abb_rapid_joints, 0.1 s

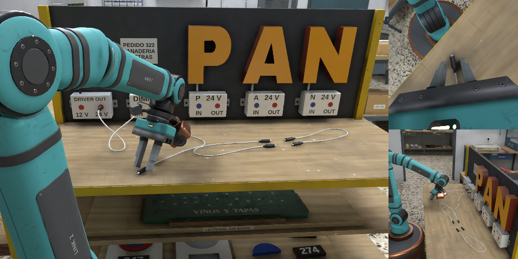R joints 41 -13 124 7 100 12, 324 -192 21, -32 42 -85, 81 59 -1, 32. Camera -458 -14 440, 86 -36 -37, -38 -92 1
MoveAbsJ [40.7,-12.9,124.3,6.7,99.7,12.3], vmax, fine, tool0;
g_MoveTo 31.9;

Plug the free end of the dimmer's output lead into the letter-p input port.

MoveAbsJ [40.8,-12.7,124.7,6.8,99.3,12.3], vmax, fine, tool0;
